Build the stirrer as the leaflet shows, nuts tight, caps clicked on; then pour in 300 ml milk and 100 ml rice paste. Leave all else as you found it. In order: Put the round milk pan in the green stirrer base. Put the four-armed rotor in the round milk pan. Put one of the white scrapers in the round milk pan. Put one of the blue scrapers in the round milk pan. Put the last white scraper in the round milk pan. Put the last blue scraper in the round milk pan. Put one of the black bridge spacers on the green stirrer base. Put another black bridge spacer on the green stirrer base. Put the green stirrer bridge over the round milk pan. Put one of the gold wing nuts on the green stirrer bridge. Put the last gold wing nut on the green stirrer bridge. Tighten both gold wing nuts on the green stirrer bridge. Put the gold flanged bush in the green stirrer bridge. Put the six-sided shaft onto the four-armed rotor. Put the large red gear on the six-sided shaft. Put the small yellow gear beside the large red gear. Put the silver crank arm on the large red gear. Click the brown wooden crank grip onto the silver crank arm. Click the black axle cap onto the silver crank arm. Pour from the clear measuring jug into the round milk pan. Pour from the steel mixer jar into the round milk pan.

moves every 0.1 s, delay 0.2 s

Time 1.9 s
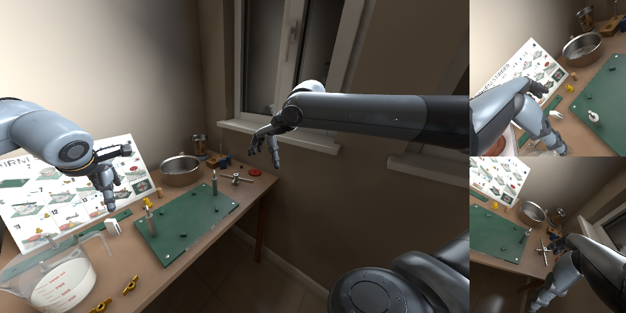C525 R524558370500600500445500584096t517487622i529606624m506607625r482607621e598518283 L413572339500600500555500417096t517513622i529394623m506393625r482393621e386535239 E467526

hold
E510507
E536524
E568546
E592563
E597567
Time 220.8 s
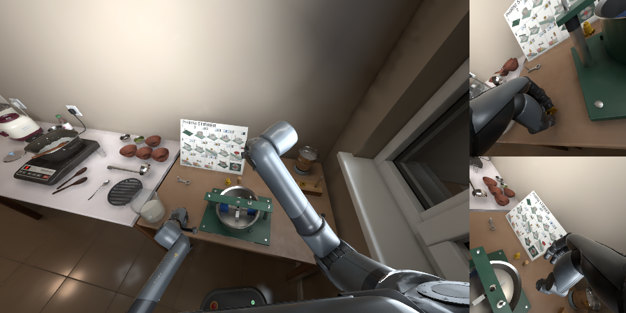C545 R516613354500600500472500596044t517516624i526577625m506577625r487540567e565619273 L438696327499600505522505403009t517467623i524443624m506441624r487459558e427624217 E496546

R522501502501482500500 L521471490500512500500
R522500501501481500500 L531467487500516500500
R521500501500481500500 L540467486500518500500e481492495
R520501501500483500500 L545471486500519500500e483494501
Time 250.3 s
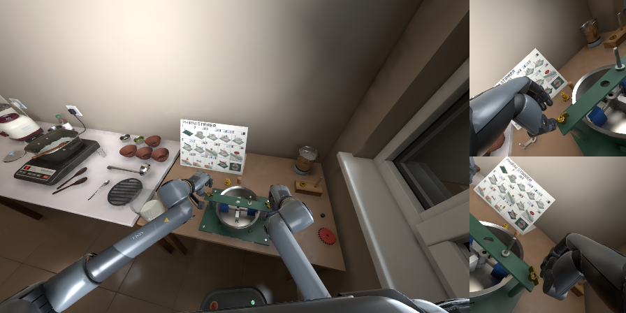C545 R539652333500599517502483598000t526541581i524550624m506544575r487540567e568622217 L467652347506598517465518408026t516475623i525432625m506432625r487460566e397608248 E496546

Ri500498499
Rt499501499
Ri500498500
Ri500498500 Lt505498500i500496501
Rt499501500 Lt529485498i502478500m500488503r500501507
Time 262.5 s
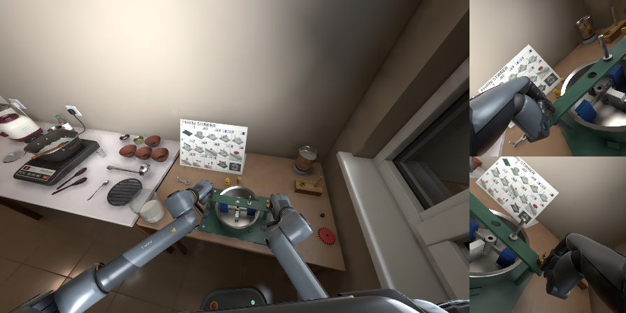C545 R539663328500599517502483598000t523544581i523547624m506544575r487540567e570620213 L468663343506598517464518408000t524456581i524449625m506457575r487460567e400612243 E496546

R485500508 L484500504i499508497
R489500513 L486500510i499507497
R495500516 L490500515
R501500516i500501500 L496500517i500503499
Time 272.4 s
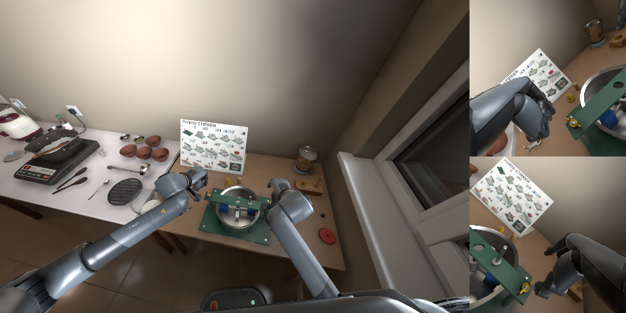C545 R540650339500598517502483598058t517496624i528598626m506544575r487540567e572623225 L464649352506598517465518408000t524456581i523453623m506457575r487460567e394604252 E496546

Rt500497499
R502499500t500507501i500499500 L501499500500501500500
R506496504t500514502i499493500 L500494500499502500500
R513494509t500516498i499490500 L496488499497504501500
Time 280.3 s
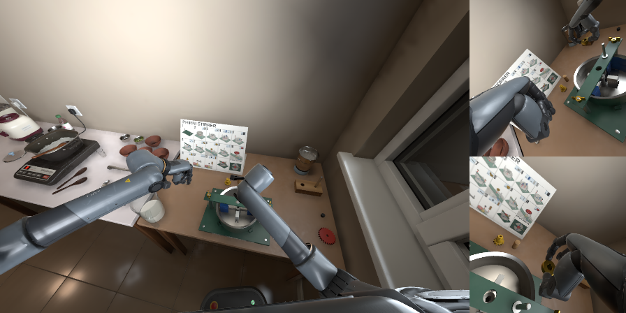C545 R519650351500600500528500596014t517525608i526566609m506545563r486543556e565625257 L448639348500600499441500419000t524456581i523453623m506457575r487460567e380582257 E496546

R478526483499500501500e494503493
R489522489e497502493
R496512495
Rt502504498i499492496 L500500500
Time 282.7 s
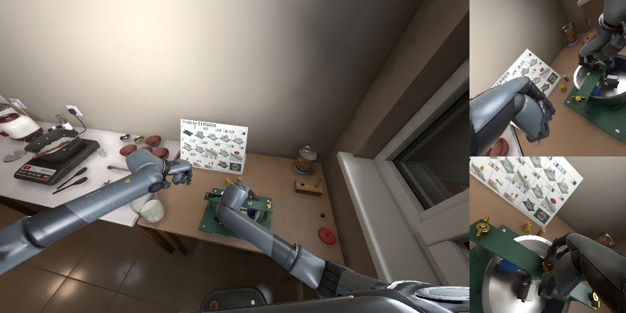C545 R503667341502600493528506596014t518525608i526565609m506545564r486543557e563624261 L448639349500600500441500419000t524456581i523453623m506457575r487460567e380582258 E496546

R500502499503500499500
Rt501504498
Rt501505498i500493497
Rt501506498
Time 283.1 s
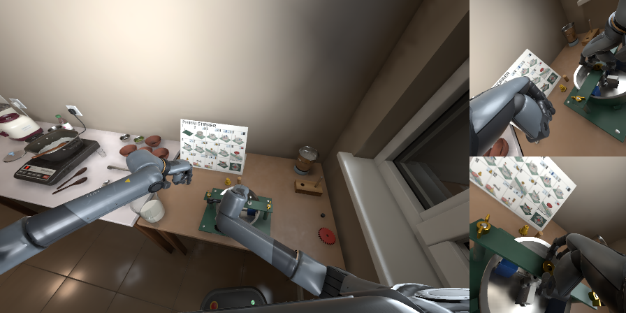C545 R503667341505600502528496596014t518525608i526565609m506545563r486543556e564624258 L448639349500600500441500419000t524456581i523453623m506457575r487460567e380582258 E496546

Rt501507497i500492496
Rt501508497i499491496
hold
hold
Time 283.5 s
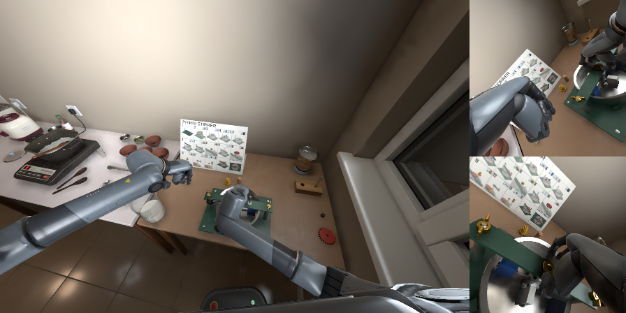C545 R503667341505600502528496596014t517525608i526565609m506545563r486543556e564624258 L448639348500600499441500419000t524456581i523453623m506457575r487460567e380582258 E496546

hold
R500502500
R500503500
Rt501506498i500493497
R501503499499500500500t501502499i500498499
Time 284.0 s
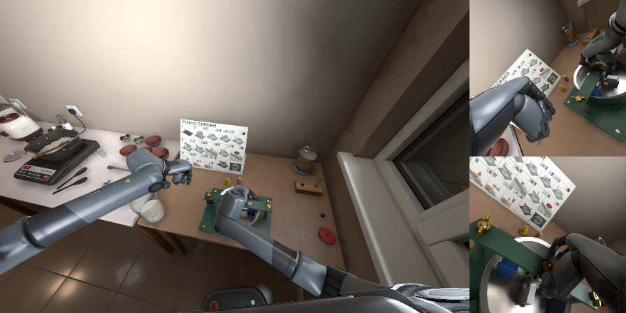C545 R503667341505600502528496596014t517525608i526565608m506545563r486543556e564624258 L448639349500600500441500419000t524456581i523453623m506457575r487460567e380582258 E496546

Rt500499500i500501500
Rt500498500i500501500
Rt500497500i500502500
Rt500497500i500503500
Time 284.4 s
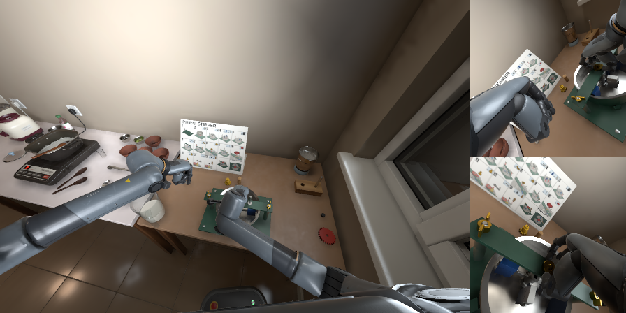C545 R503668340505600502528497596015t517524608i526567608m506545563r486543556e564625258 L448639348500600499441500419000t524456581i523453623m506457575r487460567e380582258 E496546

Rt500494501i501506500m500500502r500499502
Rt500494501m500499506r500499505
Rt500494501m500498507r500497506
Rt500497500m500499507r500498506
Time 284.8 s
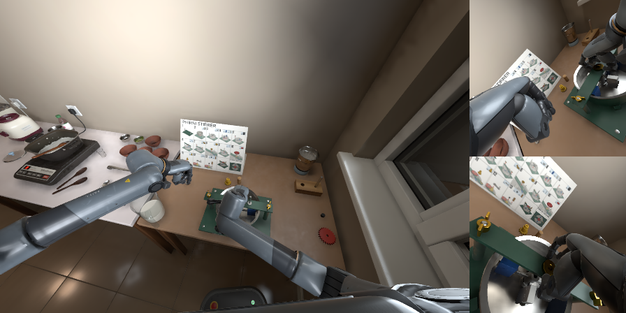C545 R503668340505600501528497596022t517520607i526572608m506544566r487542558e564625258 L448639348500600499441500419000t524456581i523453623m506457575r487460567e380582257 E496546

Rt500501500i500500501m500500505r500499505
Rm500501504r500500504
Rt500502500
hold
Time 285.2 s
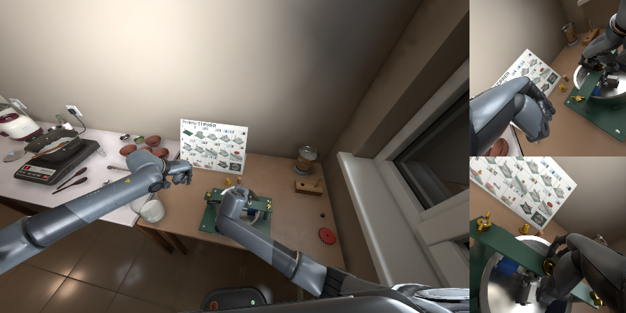C545 R503668340505600501528497596024t517518608i526573609m506543573r487540565e564625258 L448639348500600499441500419000t524456581i523453623m506457575r487460567e380582257 E496546

hold
R500496500
R500492500
R500490500
R500491500
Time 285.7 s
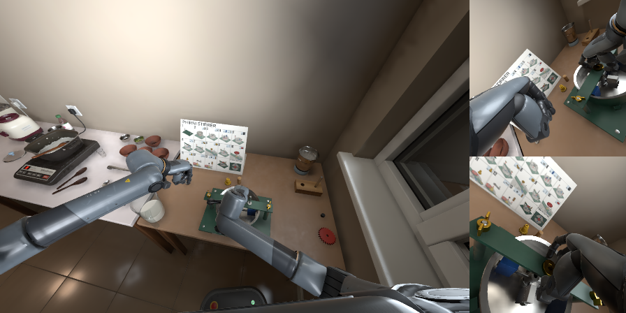C545 R503667340505600502528497596023t517519608i526573609m506544575r487540566e564625258 L448639348500600499441500419000t524456581i523453623m506457575r487460567e380582257 E496546

R500495500
R500498500
hold
hold
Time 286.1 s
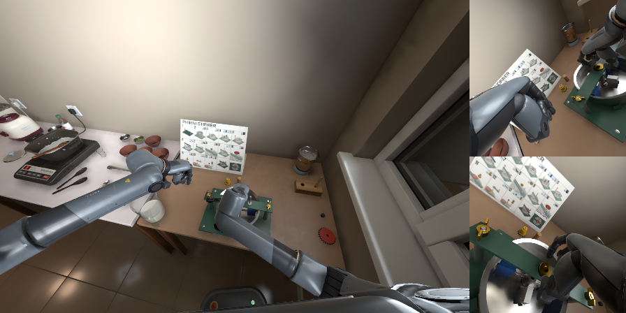C545 R503664340505600502528497596023t517519608i526573609m506544575r487540566e563624258 L448639348500600499441500419000t524456581i523453623m506457575r487460567e380582257 E496546

hold
Rt500499503i500504505m500500504
Rt499491511i501514513m500502520
Rt499478515i502526514m500523541
Rt500473511i502527508m500555544
Rt501478503m500554528
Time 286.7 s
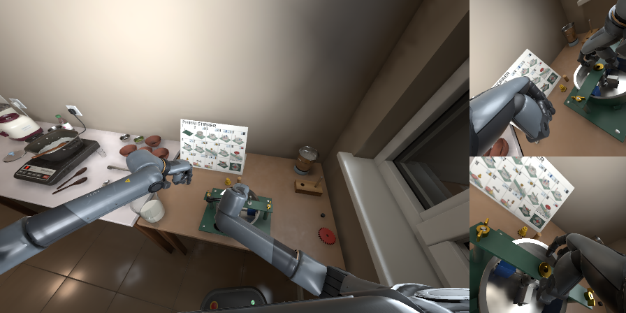C545 R503664340505600502528497596041t516510619i527588623m506547597r487540566e563624258 L448639348500600499441500419000t524456581i523453623m506457575r487460567e380582257 E496546

Rm500540508
Rt500495499i500502500m500518500
hold
Rt500503501m500500499
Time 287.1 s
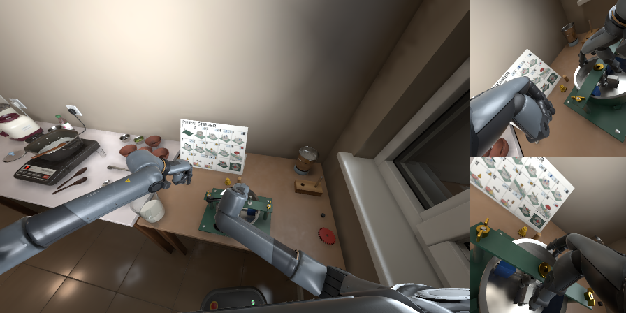C545 R503664340505600502528497596096t517489622i529606624m506602625r487540566e563624258 L448639348500600499441500419000t524456581i523453623m506457575r487460567e380582257 E496546

R501497503t500512502i500495501m500492500
R503493507500501500500t500515502i499490501m500488500
R508487514500502499500i499490500m500488500
R514482523500503498500i499492499m500488500
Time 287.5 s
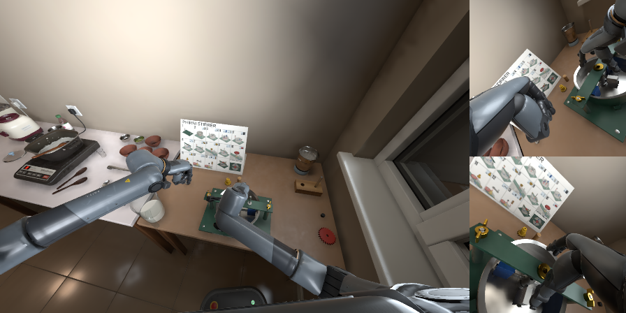C545 R503663341505600502528497596091t517493623i529601625m506601625r487540566e563624259 L448639348500600499441500419000t524456581i523453623m506457575r487460567e380582258 E496546

R523480530500505498500i499492499m500488500
R532482534500506498500i499489500m500488500
R540485534500505498500t500502498i499488500m500488500
R545488531500505498500t500506499i499488500m500488500
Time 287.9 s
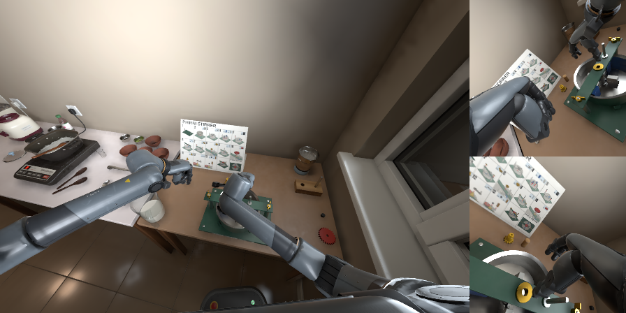C545 R513655354507600501535497594065t517504625i527587625m506584625r487540566e563622266 L448639348500600500441500419000t524456581i523453623m506457575r487460567e380582257 E496546

R549490526500506498500t500509500i499488500m500493500e518492512
R550491523500506497500t500510500i500495500m500495500
R552493520500506497500t500511500i500495500m500497500
R553494516500506498500t500510500
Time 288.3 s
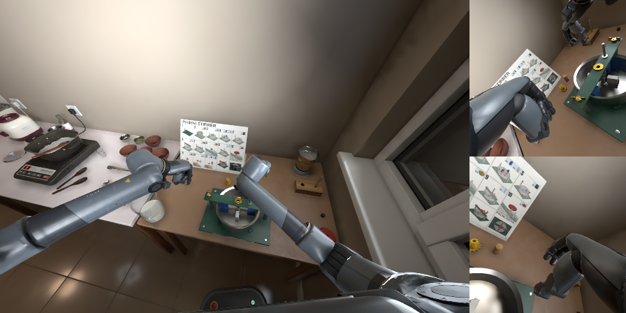C545 R534650366511599500543496590045t517512624i526573625m506573625r487540566e570619271 L448639348500600500441500419000t524456581i523453623m506457575r487460567e380582257 E496546

R554495513500505498500t500500499i500497500m500498500
R555496511500504498500t500505499i500495499m500496499r500500499e523492499
R556497508500503498500t500504500i500499500m500499500r500500501e524492497
R556498506500503499500t500506500i500498500m500498500r500501500e523492494
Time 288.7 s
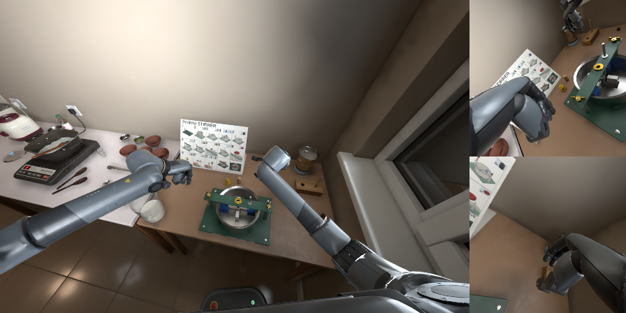C545 R554648372513599498549495587035t517518624i526570625m506570625r487540566e576617272 L448639348500600499441500419000t524456581i523453623m506457575r487460567e380582257 E496546

R556499504t500510498i500497499m500497499r500500498e523492492
R556499502t500501500i500501500m500501500r500501500
R556501500i500503500m500503500r500500501
R557503499
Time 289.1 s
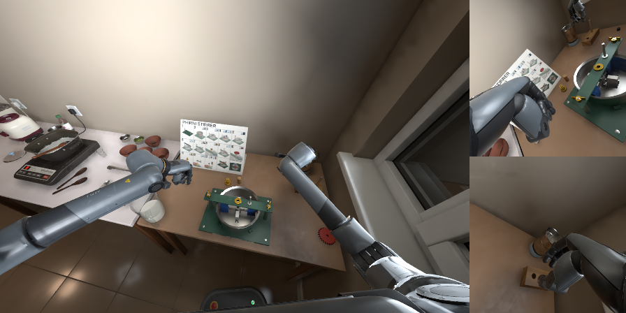C545 R579648374514599497551495586023t517527623i525566624m506567624r487540565e586614269 L448639348500600499441500419000t524456581i523453623m506457575r487460567e380582257 E496546

R552506497
R546508497
R534509497500500499500
R522507498
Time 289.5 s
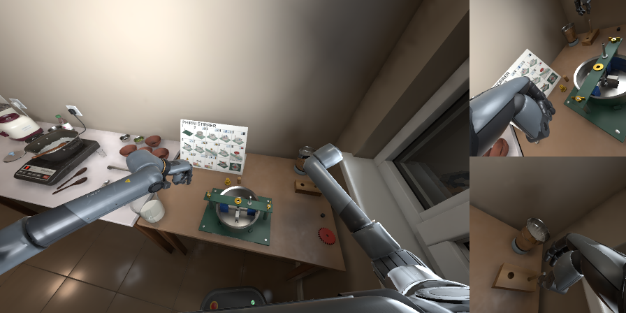C545 R604650374514599497551495586030t517524623i526570624m506570624r487541567e596610264 L448639348500600499441500419000t524456581i523453623m506457575r487460567e380582257 E496546

R511505498
hold
R500500500
hold
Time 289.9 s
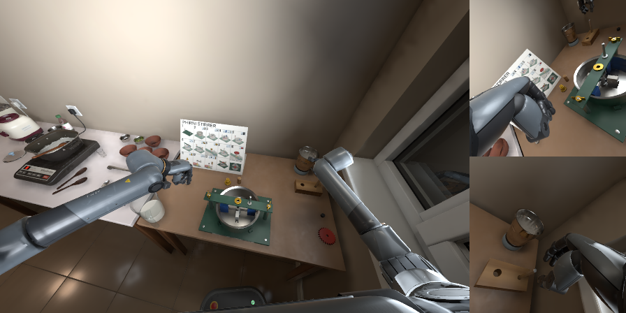C545 R611653373515599497551495586030t517524623i526570624m506570624r487541567e597609263 L448639348500600499441500419000t524456581i523453623m506457575r487460567e380582257 E496546

hold
R500501500
R501505502
R503511504e500499503
R505520506e498500505
R505527507e495501507
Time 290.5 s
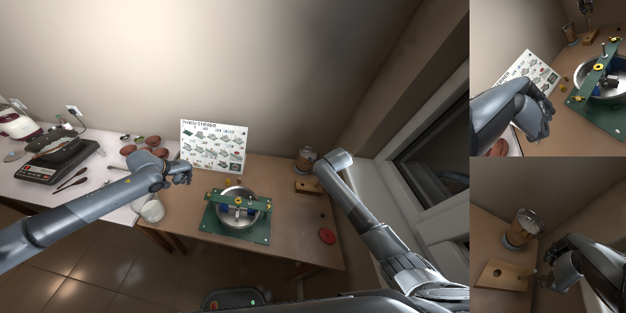C545 R611655374515599497551495586030t517524623i526570624m506570624r487541567e597609264 L448639348500600500441500419000t524456581i523453623m506457575r487460567e380582258 E496546

R504529506
R502525503
R501518501501500500500
R500511500
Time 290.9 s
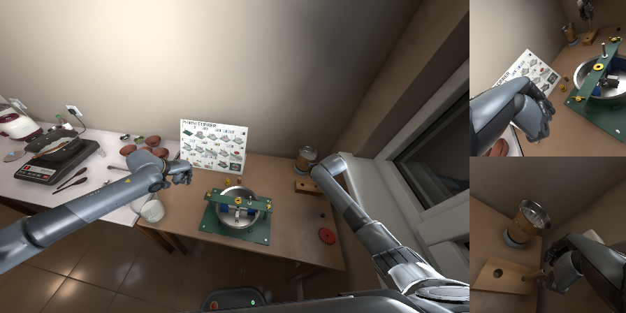C545 R613665376515599497551495586030t517524623i526570624m506570624r487541567e595609266 L448639348500600499441500419000t524456581i523453623m506457575r487460567e380582257 E496546

hold
R500501500
hold
Rt500505500i500496500m500496500
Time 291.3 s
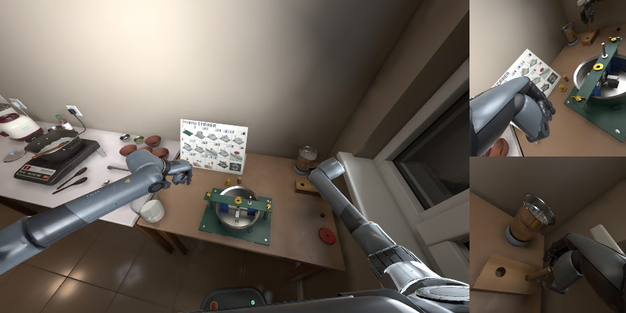C545 R613669376515599498551494586030t517524623i526570624m506570624r487541567e593610267 L448639348500600499441500419000t524456581i523453623m506457575r487460567e380582257 E496546

hold
Ri500496500m500496500
Rt500504500i500496500m500496500
Ri500496500m500496500
Rt499503500i500496500m500496500
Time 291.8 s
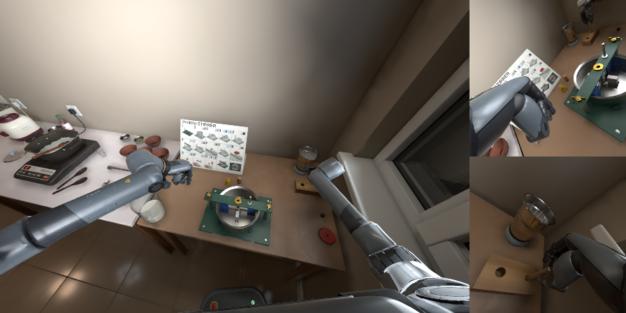C545 R613669376515599498551494586021t517529623i525566624m506566624r487541567e593610267 L448639348500600499441500419000t524456581i523453623m506457575r487460567e380582257 E496546

Rt499504500i500496500m500495500
Rt500504500i500496500m500496500
Rt500504500i500496500m500495500
Rt500504500i500495500m500495500
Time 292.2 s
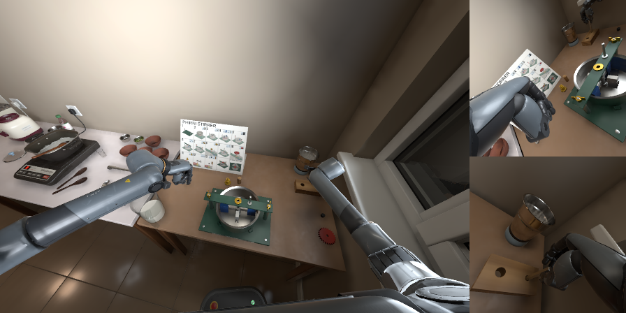C545 R613669376515599498551494586012t517533624i525561625m506561624r487541567e593610267 L448639348500600499441500419000t524456581i523453623m506457575r487460567e380582257 E496546

Rt500504500i500495500m500495500
Rt500499500i500495500m500501500
Ri500495500m500501500
Rt501508498i500498499m500496498r500500499
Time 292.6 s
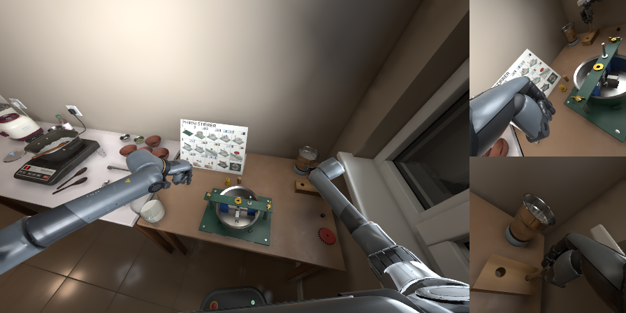C545 R613669376515599498551494586004t517536624i524556625m506557625r487541567e593610267 L448639348500600499441500419000t524456581i523453623m506457575r487460567e380582257 E496546

Rt502516495i500496498m500492497r500500497
Rt501513496i500498498m500493497
Rt501512496i500496498m500493497r500500497
Rt500512496i500495498m500492497r500500497
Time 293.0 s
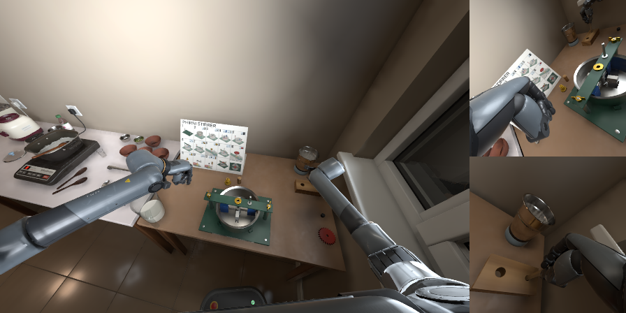C545 R613669376515599498551494586001t517538623i524554624m506557625r487541565e593610267 L448639348500600499441500419000t524456581i523453623m506457575r487460567e380582257 E496546

Rr500500497
Rm500492496r500500497
Rm500491496r500500497
R500497500
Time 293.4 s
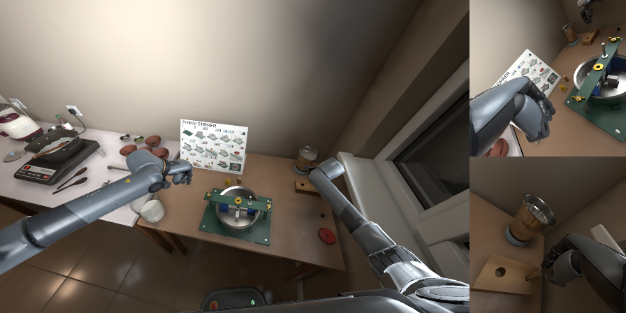C545 R613669376515599498551494586000t518539623i524552623m506557625r487541561e593610267 L448639348500600499441500419000t524456581i523453623m506457575r487460567e380582257 E496546

R500492499i500497499r500501497
R499482499
R497472499
R489466498t500512496r500501499
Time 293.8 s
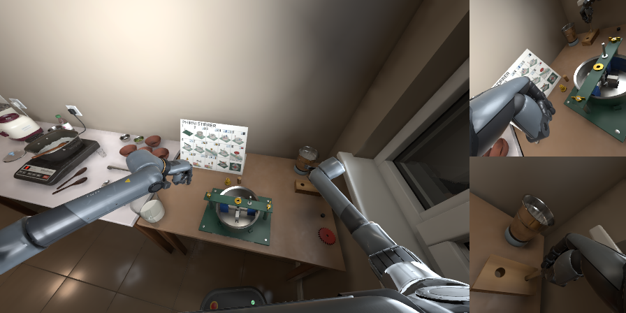C545 R613667376515599497551495586000t518539623i524552623m506557625r487541558e594610266 L448639348500600499441500419000t524456581i523453623m506457575r487460567e380582257 E496546

R477466494t500514495m500490495
R464469491t500516494i500495498m500489494r500501499
R454474489m500488494
R449479488e492506499
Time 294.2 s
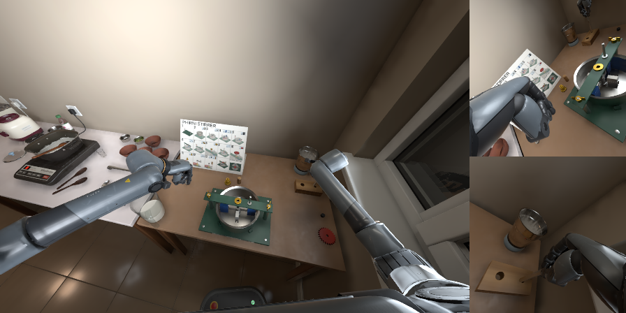C545 R608655375515599498551494586000t518539623i524552624m506557625r486542557e595610265 L448639348500600499441500419000t524456581i523453623m506457575r487460567e380582257 E496546

R447482487499498500500t500516493
R447484487499495500500
R447485486499492500500
R446485485499489500500
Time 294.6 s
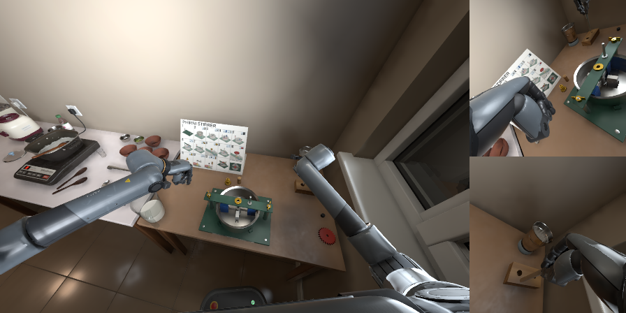C545 R587645370515599498550494586000t518540623i524552623m506557625r486543556e593612263 L448639348500600499441500419000t524456581i523453623m506457575r487460567e380582257 E496546

R446486485500486500500
R446487485500485501500e495503501
R447487484499484501500e495502503
R448487484499484500500e492502505
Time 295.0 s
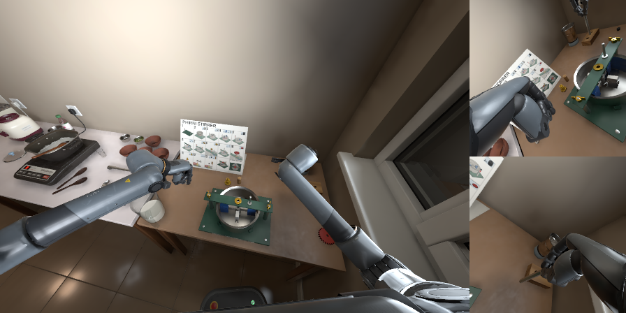C545 R564639364516599501536494593000t518540623i524552623m506557625r486543556e588615263 L448639348500600499441500419000t524456581i523453623m506457575r487460567e380582257 E496546

R447488484500485500500e490503506
R447488483500486501500t499515494m500487493e488503508
R448488482500487501500
R448488481500491500500
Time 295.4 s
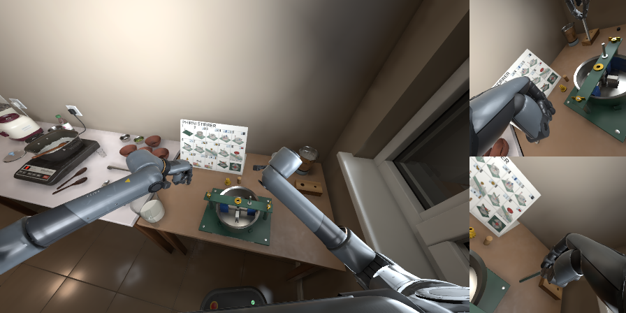C545 R541633357515599504514494599000t518540623i524552623m506557625r486543556e585616265 L448639348500600499441500419000t524456581i523453623m506457575r487460567e380582257 E496546

R448490480499495500500
R450494480
R453501479
R463506481
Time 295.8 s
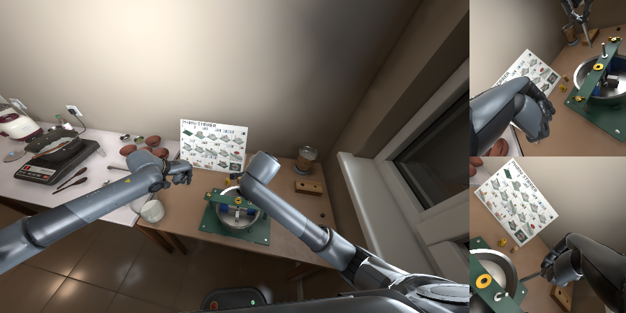C545 R518629349514599506500494600000t518540623i524552623m506557625r486543556e576618269 L448639348500600499441500419000t524456581i523453623m506457575r487460567e380582257 E496546

R477510487e490502500
R489509493
R497505498
hold
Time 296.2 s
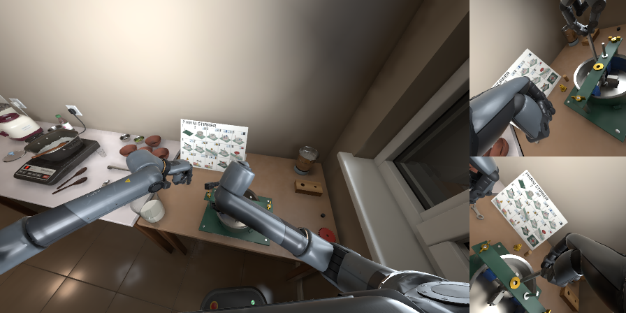C545 R502631341514599506500494600000t518540623i524552623m506556625r486543556e567620271 L448639348500600500441500419000t524456581i523453623m506457575r487460567e381582258 E496546

Rt498515494i500496498
hold
hold
hold
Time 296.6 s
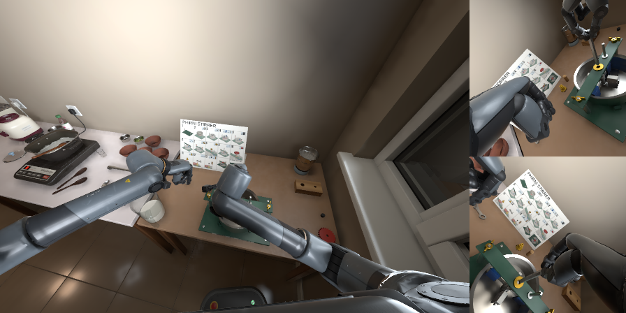C545 R502632341514599505500495600000t517540623i524552623m506557625r486543556e567620271 L448639348500600499441500419000t524456581i523453623m506457575r487460567e380582257 E496546

hold
R501500500500498500500
R501501499500495500500t498515494i500497499
R500501499501491500500
